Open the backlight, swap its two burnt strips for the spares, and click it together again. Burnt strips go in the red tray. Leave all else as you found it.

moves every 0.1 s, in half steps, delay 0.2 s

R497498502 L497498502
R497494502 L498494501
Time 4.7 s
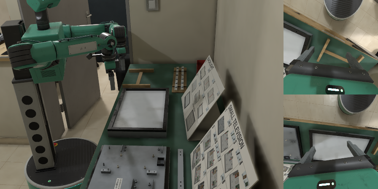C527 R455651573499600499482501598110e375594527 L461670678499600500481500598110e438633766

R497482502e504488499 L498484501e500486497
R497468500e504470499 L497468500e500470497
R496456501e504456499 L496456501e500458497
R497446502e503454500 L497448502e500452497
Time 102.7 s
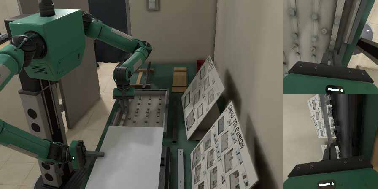C527 R453686480599500489500600500002e349614456 L468702594500600500401500510015e493646683

hold
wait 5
L497504502
L497510502
L497514502
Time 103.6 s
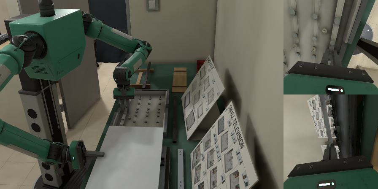C527 R453686480599500489500600500002e349614456 L469702594500600500401500510015e493646683

L498514501
L500510503
hold
hold
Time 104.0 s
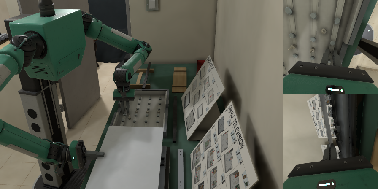C527 R453686480599500489500600500002e349614456 L468705594500600500401500510015e492647683

L500502503500500500512
hold
hold
hold
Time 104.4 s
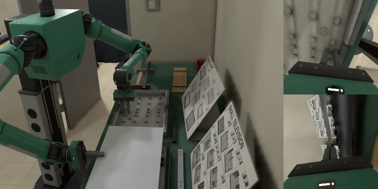C527 R453686480599500489500600500002e349614456 L469705594500600500401500510026e492647683

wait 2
L497476502
L498448501
L504430489
L511432471
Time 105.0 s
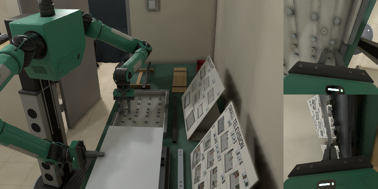C527 R453686480599500489500600500002e349614456 L468702594500600500401500510027e493646683

L520456441
L528486422
L522514437
L511528466
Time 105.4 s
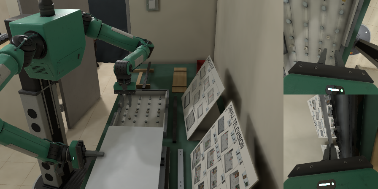C527 R453686480599500489500600500002e349614456 L472691584500600500401500510027e496641676

L503520490
L500506503499498498500
hold
hold
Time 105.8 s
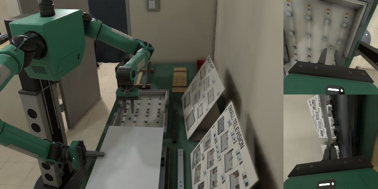C527 R453686480599500489500600500002e349614456 L474695577499600500401499510027e495643668

hold
hold
hold
L498518501
L498536501500502500500
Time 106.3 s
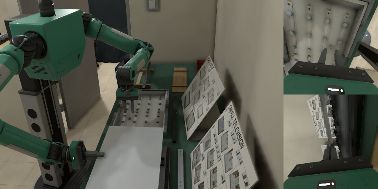C527 R453686480599500489500600500002e349614456 L474695577500600500400500509027e495643668

L498542501
L498536501
L498522501
hold
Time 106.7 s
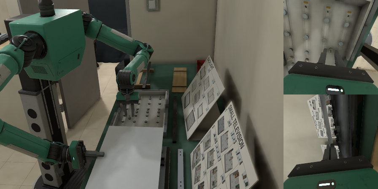C527 R453686480599500489500600500002e349614456 L474701577500600500401500510027e494645668

hold
L498498504500500500473
hold
hold
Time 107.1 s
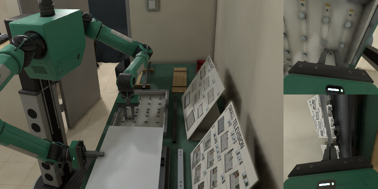C527 R453686480599500489500600500002e349614456 L474704577500600500401500510027e493646668

L498498501
L498496501
L498488501
L500482503
L500478503
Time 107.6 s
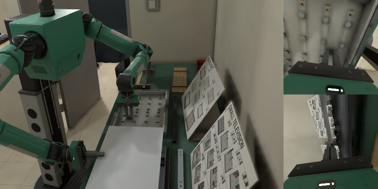C527 R453686480599500489500600500002e349614456 L474704577500600500401500510013e494646668

L500480503
L500486503
hold
hold
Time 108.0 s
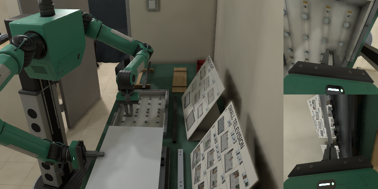C527 R453686480599500489500600500002e349614456 L474700577500600500401500510013e494645668

hold
L496468508
L490442520
L480450556
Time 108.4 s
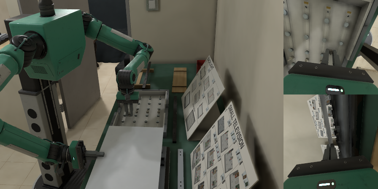C527 R453686480599500489500600500002e349614456 L474699577500600500401500510013e495644668

L469480587
L472512581
L479532552
L490544523
